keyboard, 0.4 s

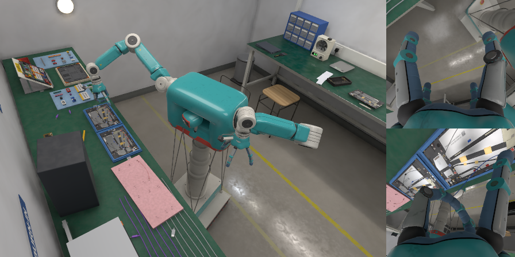R -503 1021 1342, 18 97 -19, 70 1 71, 0, tips 0 -5 111, 90 0 114, 0 5 111, -85 0 117. L 250 843 775, 0 100 0, -80 0 60, 126, tips 0 73 123, 73 0 123, 0 -73 123, -73 0 123. Base. Camera 1181, 5 67 74, 100 -7 0

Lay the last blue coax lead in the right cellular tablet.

R> a22 f16 w36 e1
